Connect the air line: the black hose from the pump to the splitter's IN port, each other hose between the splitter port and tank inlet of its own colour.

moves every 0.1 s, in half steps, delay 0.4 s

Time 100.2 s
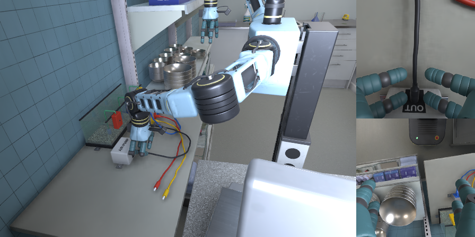C530 R534553529500600500464500407112t519434631i519566631m481566631r481434631e591503579 L461629412494600501485500401020t519518609i519482609m481481609r481518609e519552362

L530500453501450496500
L530500453501448496500
L530500453499448497500
L532500454499448497500
L532502454501448496500
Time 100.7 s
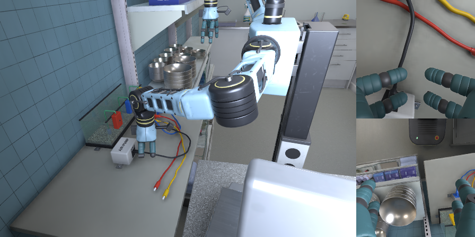C530 R533553529500600500464500407112t519434631i519566631m481566631r481434631e591503579 L467626403496600500516500401020t519518609i519482609m481481609r481518609e527552357

L530502453501448496500
L530500453502450497500
L530500453502450497500
L532500454502450497500e546502490
L532500454501448498500e546504490
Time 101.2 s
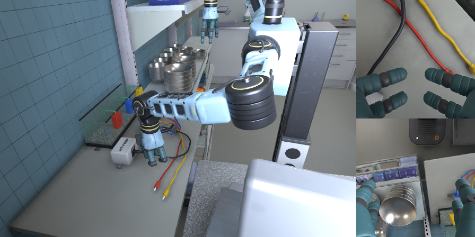C530 R534553529500600500464500407112t519434631i519566631m481566631r481434631e591503579 L472627394499600499549500413020t519518609i519482609m481482609r481518609e535551354

L532500454501448498500
L532500454501448498500
L531502455502450497500
L529502457501454498500
L525506464501460498500
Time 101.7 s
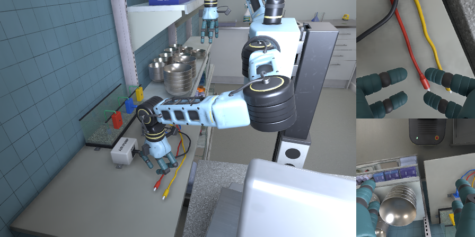C530 R534553529500600500464500407112t519434631i519566631m481566631r481434631e591504579 L478627385500600501576500435020t519518609i519482609m481482609r481518609e544551352

L522510469503466499500
L516516477503476499500
L512522486500484500500
L507518493
hold
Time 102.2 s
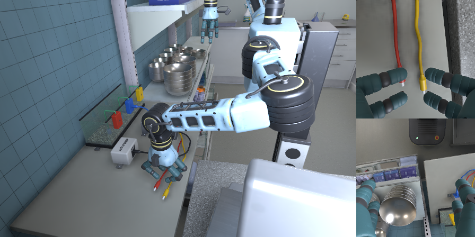C530 R534553529500600500464500407112t519434631i519566631m481566631r481434631e591504579 L483628377501600502592500460020t519518609i519482609m481482609r481518609e551551351

hold
hold
hold
L502514501
L502528501
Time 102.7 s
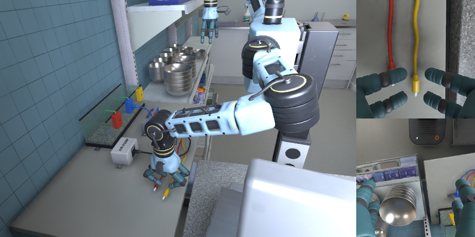C530 R533553529500600500464500407112t519434631i519566631m481566631r481434631e591503579 L484631375501600503594500467020t519518609i519482609m481482609r481518609e552550351

L502540501
L502544501
L502538501
L502530501e491508503
L503518502
Lm500500501
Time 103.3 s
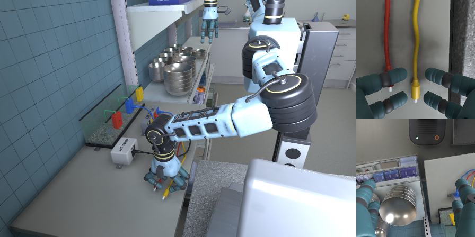C530 R533553529500600500464500407112t519434631i519566631m481566631r481434631e591504579 L484636375501600503594500467020t519518609i519482609m481482609r481518609e550551351

Lt500495500i500505500m500504501r500496501
hold
hold
Lt500496501i500504501m500503502r500497502
Lt500496501i500504501m500503502r500501502
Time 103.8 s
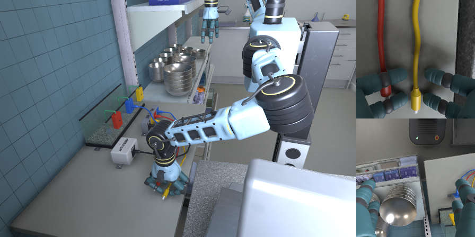C530 R534553529500600500464500407112t519434631i519566631m481566631r481434631e591503579 L484639375501600502594500467017t519517609i519483609m481483608r481517608e548551351

Lt500496501i500504501m500498502
Lt500496500i500504500
Lt500495500i500505500
hold
Lt500498499i500504498m500504499r500497499
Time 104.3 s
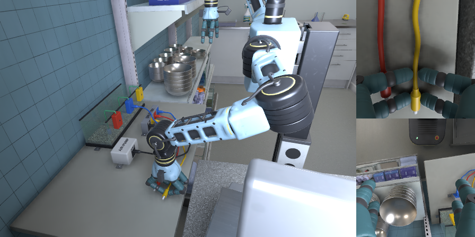C530 R534553529500600500464500407112t519434631i519566631m481566631r481434631e591503579 L484639375501600502594500467003t519510609i519490609m481487608r481514608e548552351

Lt500493494i500512490m500513492r500488492
Lt500488488i500519482m500520484r500481484
Lt500487488i500520480m500520483r500480483
hold
hold
Li500519482
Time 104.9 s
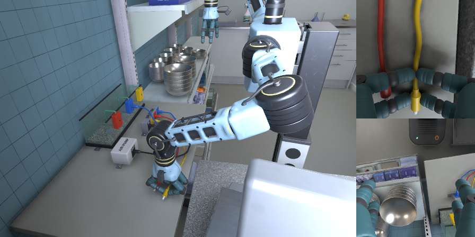C530 R534553529500600500464500407112t519434631i519566631m481566631r481434631e591503579 L484640375501600502594500467000t519507608i519492608m481489607r481512607e548552351

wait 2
L503490499
L503472499
L505444511503508499500i500519481r500482484
L508424527502520501500
L510428546500532500500
L514444558500542500500
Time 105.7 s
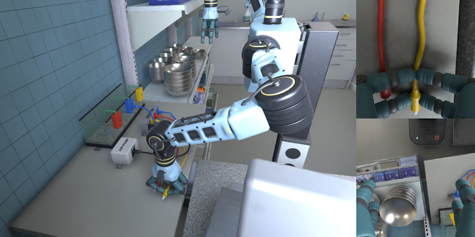C530 R533553529500600500464500407112t519434631i519566631m481566631r481434631e591504579 L484639375501600502594500467000t519507607i519493608m481489607r481511607e549551351

L514464565500548500500
L514476568500552500500
L513484570500552500500
L515486571500552500500
L516486572501552498500e471508507
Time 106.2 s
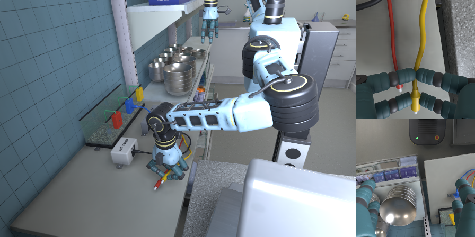C530 R534553529500600500464500407112t519434631i519566631m481566631r481434631e591503579 L485627383501600503586500449000t519507607i519493608m481489607r481511607e551550351

L516486572501552498500
L516486572501552498500
L515486571500552500500
L513486572500554500500
L514484575500554500500
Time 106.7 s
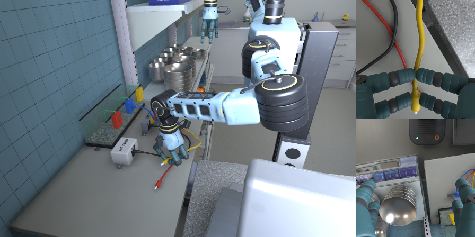C530 R534553529500600500464500407112t519434631i519566631m481566631r481434631e591504579 L488624396502600502563500422000t519507607i519493608m481489607r481511607e546551351

L509480589500552500500
L505474605502550501500
L497466624502544501500
L489462636502538501500
L485458642501530498500e368492582
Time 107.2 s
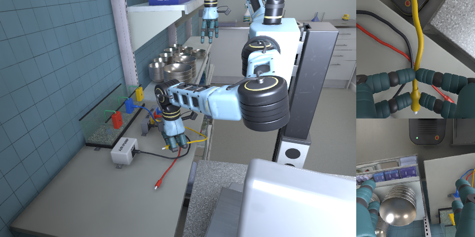C530 R534553529500600500464500407112t519434631i519566631m481566631r481434631e591504579 L490621411503600501531500405000t519507607i519493608m481489607r481511607e537551353

L479458643501524498500e372488594
L475460646500520500500e381482610
L471466645502518501500
L467474647502518501500
L462482646502518501500
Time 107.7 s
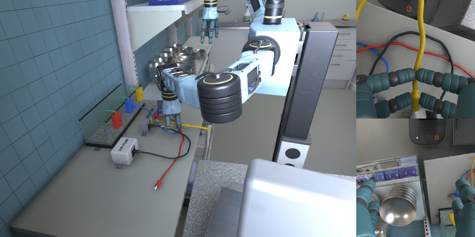C530 R533553529500600500464500407112t519434631i519566631m481566631r481434631e591503579 L487615436503600500506500400000t519507607i519492608m481489607r481511607e514551366

L460490647502518501500
L456496645502518501500
L454502645502518501500e459498641
L453504642503516502500
L450508636503516502500
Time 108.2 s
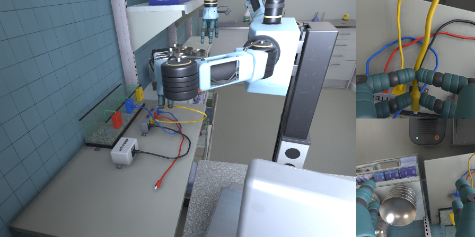C530 R534553529500600500464500407112t519434631i519566631m481566631r481434631e591503579 L480610465504600499494499400000t519507607i519492608m481489607r481511607e495549391

L448514625503514502500
L447522602503512502500
L447528577
L453530548
L461528524502502504500
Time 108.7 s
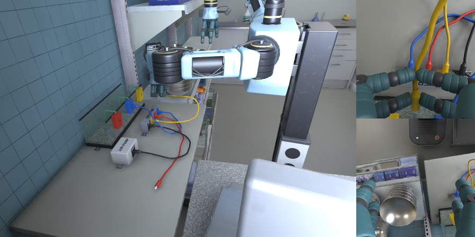C530 R534553529500600500464500407112t519434631i519566631m481566631r481434631e591503579 L471611492504600499482499402000t519507607i519492608m481489607r481511607e489550419

L475520507
L486512500
hold
hold
hold
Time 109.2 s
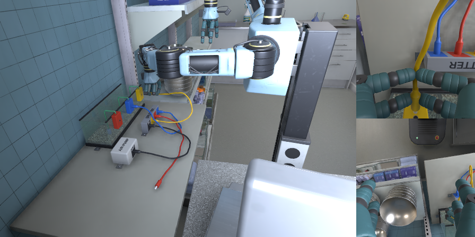C530 R534553529500600500464500407112t519434631i519566631m481566631r481434631e592503579 L462616503503600499478500402000t519507607i519492608m481489607r481511607e490553433

hold
hold
hold
hold
L502498497
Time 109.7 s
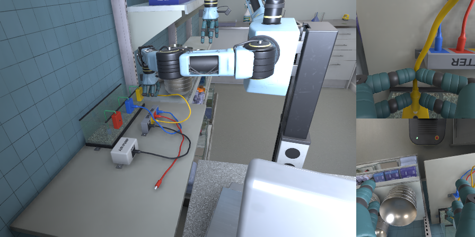C530 R534553529500600500464500407112t519434631i519566631m481566631r481434631e592503579 L461617503503600499478500402000t519507608i519492608m481489607r481511607e490553433

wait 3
L498500499501500503500
L496502499503500507500
L493502500502500508500
L490502500
L490500500
L487500501
L484498501
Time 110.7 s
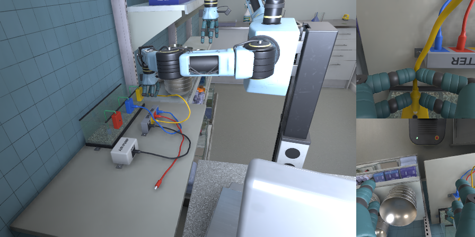C530 R534553529500600500464500407112t519434631i519566631m481566631r481434631e592503579 L460617503500600500478500402000t519507608i519492608m481489607r481511607e490553432

L482498502
L483498503
L482498502
L479500502
L479500502
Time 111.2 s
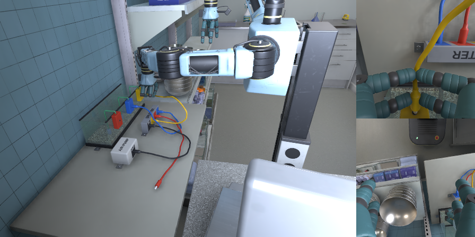C530 R534553529500600500464500407112t519434631i519566631m481566631r481434631e592503579 L458617504499600500478500402000t519507608i519493608m481489607r481511607e490554434

L476500503
L474500502
L474502502
Lm500519482r500481483
hold
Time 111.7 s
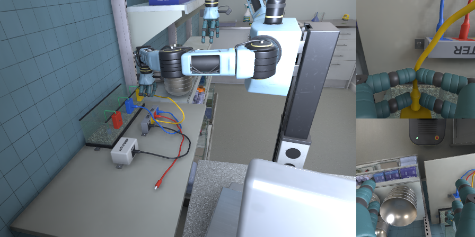C530 R535553529500600500464500407112t519434631i519566631m481566631r481434631e591504579 L456617504499600500478500402000t519507608i519493608m481489607r481511607e491554437

hold
hold
L483500500
L488500499
L495500497
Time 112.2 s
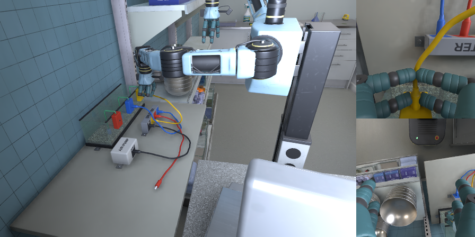C530 R535553529500600500464500407112t519434631i519566631m481566631r481434631e591504579 L455617504498600500478500402000t519507608i519493608m481489607r481511607e491554437

L501500496
L506500495e497492491
L508500496
hold
hold
hold
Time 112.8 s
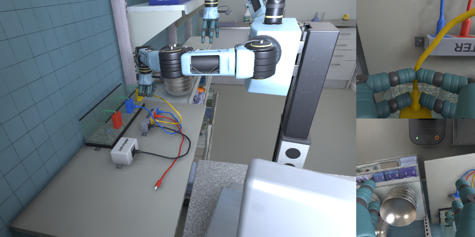C530 R534553529500600500464500407112t519434631i519566631m481566631r481434631e591504579 L455617504498600500478500402000t519507608i519493608m481489607r481511607e491554436

hold
Lt500489490i500517483m500517484r500483485
L502498497t500497495i500508492m500509492r500491493
Lt500507500i500494499m500498499r500502500
Lt500511502i500489502m500493502r500507502
Lt500511502i500487503m500493502r500507502
Li500492502m500494502r500507502
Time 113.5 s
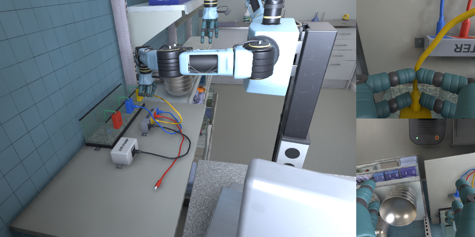C530 R533553529500600500464500407112t519434631i519566631m481566631r481434631e592504579 L456617504499600500478500402000t519507608i519493608m481489607r481511607e491553435

Lt500502501i500497501m500498501r500503501
Lt500499500r500501500
Lt500499500m500501500r500499500
L509490497
L519480494
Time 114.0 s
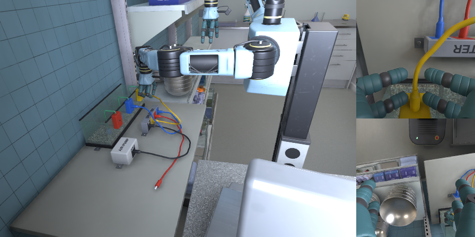C530 R534553529500600500464500407112t519434631i519566631m481566631r481434631e592504579 L456617504499600500478500402021t519519609i519482609m481481609r481519609e491553435

L534464479500496500500
L547450460500490500500
L550452427501480498500
L544464397499470497500
L535480371499460497500e500486374
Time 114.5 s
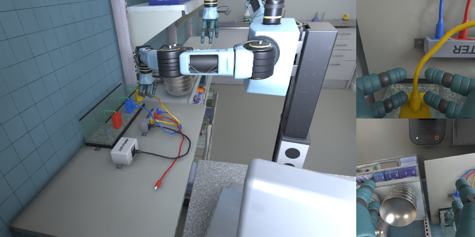C530 R534553529500600500464500407112t519434631i519566631m481566631r481434631e592504579 L457615504499600500479500402020t519518609i519481609m481482609r481518609e490552433

L527490358499454497500e511488364
L523496353499450497500
L521498352499450497500
L520498351498450496500
L520500351498450496500
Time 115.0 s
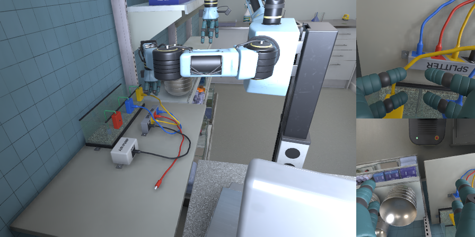C530 R534553529500600500464500407112t519434631i519566631m481566631r481434631e592504579 L465608488499600500495500400020t519518609i519481609m481482609r481518609e489548411

L521500352499450494500
L520500354499450497500
L520502354499450497500
L520508354499450497500
L522518355499450497500
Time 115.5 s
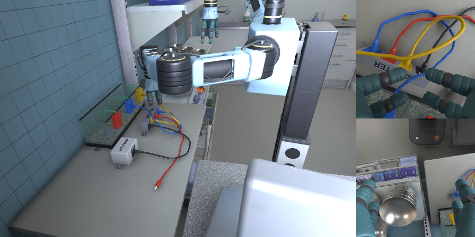C530 R534553529500600500464500407112t519434631i519566631m481566631r481434631e591503579 L468608459500600501528501404020t519518609i519481609m481482609r481518609e498549385

L521528357499452497500
L520538361499452497500
L519546363499454497500
L520550365499454497500
L520552365498454499500
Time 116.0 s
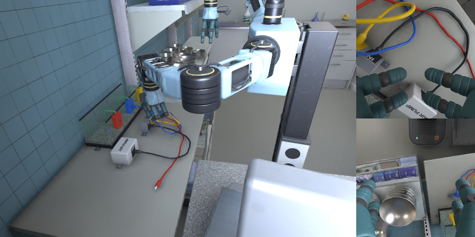C530 R534553529500600500464500407112t519434631i519566631m481566631r481434631e591503579 L472610431501600502558501418020t519518609i519481609m481482609r481518609e515550365

Re500500500 L519550370498456499500e586504467
L519548377500458500500
L516546395500464500500
L515544411500470500500
L510540436498478499500
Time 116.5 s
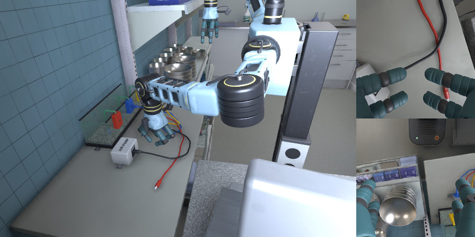C530 R534553529500600500464500407112t519434631i519566631m481566631r481434631e591503579 L475619405502600503580500440020t519518609i519481609m481482609r481518609e534551354

L508536460497486501500
L505526479
hold
L503506499
hold
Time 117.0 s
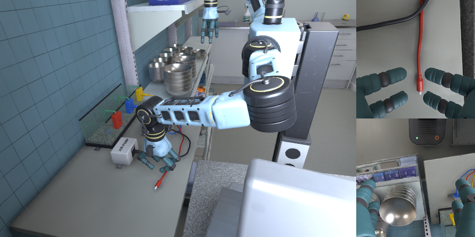C530 R534553529500600500464500407112t519434631i519566631m481566631r481434631e591503579 L478628386502600503591500459020t519518609i519481609m481482609r481518609e543551352

hold
hold
hold
hold
L502498504
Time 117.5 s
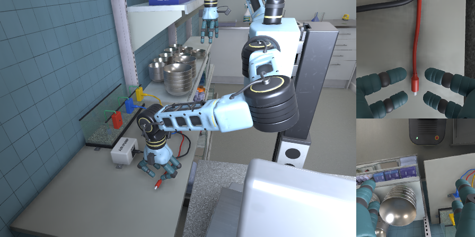C530 R534553529500600500464500407112t519434631i519566631m481566631r481434631e591503579 L478631384501600502592500461020t519518609i519481609m481482609r481518609e543551352

hold
hold
L503498502
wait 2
L502512501
L502528501502498501500
L502540501
L502544501
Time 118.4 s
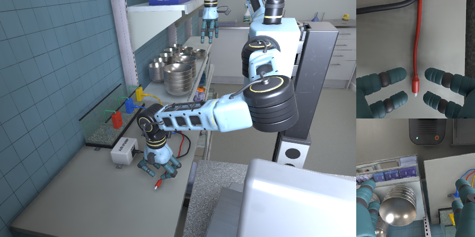C530 R534553529500600500464500407112t519434631i519566631m481566631r481434631e591503579 L478631385501600502592500461020t519518609i519481609m481482609r481518609e543551352

L502538501500500500500
L502530501
hold
L504510501
Lt500495500i500505500m500504501r500496501
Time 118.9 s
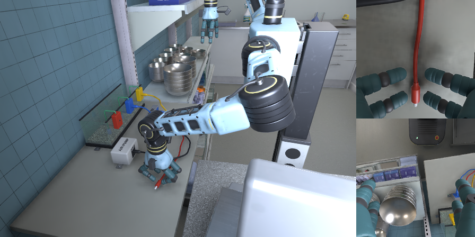C530 R533553529500600500464500407112t519434631i519566631m481566631r481434631e591503579 L478638385501600503592500461020t519518609i519481609m481482609r481518609e540551353

hold
Lt500495500i500505500m500504501r500496501
Lt500495500i500505500m500504501r500496501
Li500504500m500499501r500502501
Lt500496501i500504501
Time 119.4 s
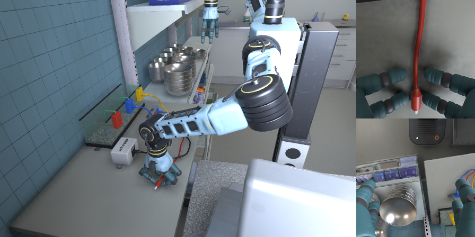C530 R534553529500600500464500407112t519434631i519566631m481566631r481434631e591503579 L478639385501600503592500461013t519514609i519485609m481485608r481515608e539551353

Lt500496501i500504501
Lt500496501i500504501m500498502
Lt500495501i500504501
Lt500497498i500505497m500504499r500496499
Lt500492493i500513490m500513492r500487492
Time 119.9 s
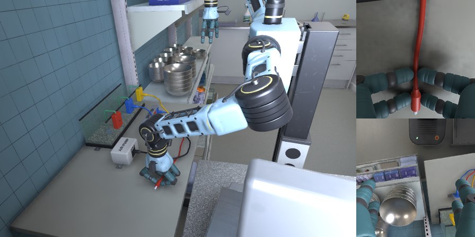C530 R534553529500600500464500407112t519434631i519566631m481566631r481434631e591503579 L478639385501600503592500461002t519508609i519490609m481487607r481514607e539552353

Lt500487488i500520481m500520484r500480484
Lt500486487i500521479m500520482r500480483
Li500520480m500519483
Lt500487488r500482484
hold
